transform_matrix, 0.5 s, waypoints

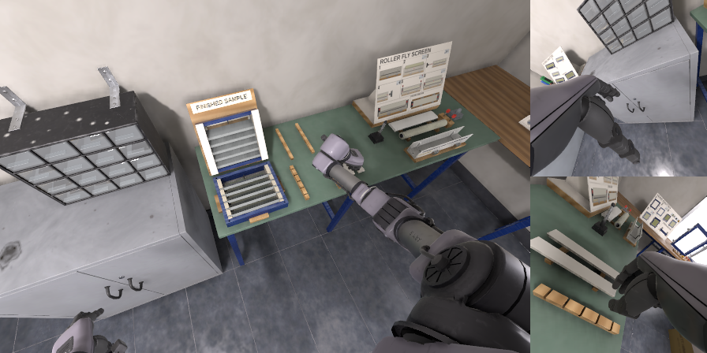R 325 -692 79, -2 -3 -100, -49 -87 4, 18, tips 15 30 124, 22 64 126, 5 63 125, -11 40 66, -27 38 59. L 469 222 217, 0 0 -100, -100 0 0, 96, tips 15 12 123, 26 -105 124, 5 -106 125, -16 -106 122, -40 -102 103. Base. Head -48 58. Camera 206 -51 887, 35 -39 -85, -74 -67 0
right matrix: 0.871 -0.491 -0.025 0.325 -0.491 -0.870 -0.033 -0.692 -0.005 0.041 -0.999 0.079; gripper: 0.018; thumb: 0.015 0.030 0.124; index: 0.022 0.064 0.126; middle: 0.005 0.063 0.125; ring: -0.011 0.040 0.066; little: -0.027 0.038 0.059
left matrix: 0.000 -1.000 0.000 0.469 -1.000 0.000 0.000 0.222 0.000 0.000 -1.000 0.217; gripper: 0.096; thumb: 0.015 0.012 0.123; index: 0.026 -0.105 0.124; middle: 0.005 -0.106 0.125; ring: -0.016 -0.106 0.122; little: -0.040 -0.102 0.103
base: 0.000 0.000 0.000
head: -0.838 1.013

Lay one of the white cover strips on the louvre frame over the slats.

right matrix: 0.871 -0.490 -0.025 0.325 -0.491 -0.871 -0.034 -0.692 -0.005 0.042 -0.999 0.079; gripper: 0.019; thumb: 0.015 0.029 0.125; index: 0.022 0.064 0.125; middle: 0.005 0.063 0.126
base: 0.003 -0.059 0.016
head: -0.836 1.013
